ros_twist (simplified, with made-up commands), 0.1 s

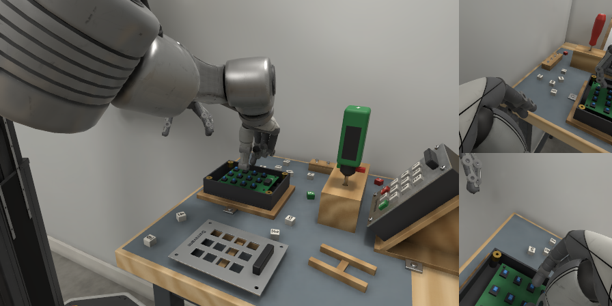R 506 -126 955, -13 9 -99, 62 79 -1, 12, tips 16 32 126, 18 73 130, 7 47 84, -11 43 71. L 377 75 980, 5 -59 -81, -98 -17 6, 104, tips 9 10 133, 25 -112 135, 6 -113 135, -11 -113 131. Base. Camera 361 -742 1230, 15 92 -36, 99 -16 1

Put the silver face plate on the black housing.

right_twist: {linear: {x: 0.000, y: 0.000, z: 0.000}, angular: {x: 0.00, y: 0.00, z: 0.00}}
right_gripper: {position: 0.080}
right_thumb: {thumb_x: -0.016, thumb_y: -0.103, thumb_z: -0.008}
right_index: {index_x: 0.029, index_y: 0.075, index_z: -0.004}
right_middle: {middle_x: -0.007, middle_y: 0.230, middle_z: 0.102}
right_ring: {ring_x: 0.000, ring_y: 0.000, ring_z: 0.000}
left_twist: {linear: {x: 0.000, y: 0.000, z: 0.000}, angular: {x: 0.00, y: 0.00, z: 0.00}}
left_gripper: {position: 0.104}
left_thumb: {thumb_x: 0.000, thumb_y: 0.000, thumb_z: 0.000}
left_index: {index_x: 0.000, index_y: 0.000, index_z: 0.000}
left_middle: {middle_x: 0.000, middle_y: 0.000, middle_z: 0.000}
left_ring: {ring_x: 0.000, ring_y: 0.000, ring_z: 0.000}
cmd_vel: {linear: {x: 0.000, y: 0.000}, angular: {z: 0.00}}
